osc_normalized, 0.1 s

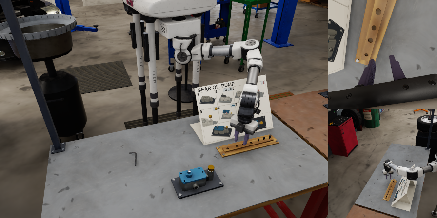R 768 34 98, 0 0 -100, 90 44 0, 34. Base. Camera 1452 -618 872, -78 31 -55, 39 92 -3

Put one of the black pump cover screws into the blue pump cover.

[-0.032, 0.145, -0.017, 0.006, 0.010, 0.264, 0.39, 0.000, 0.000, 0.000]
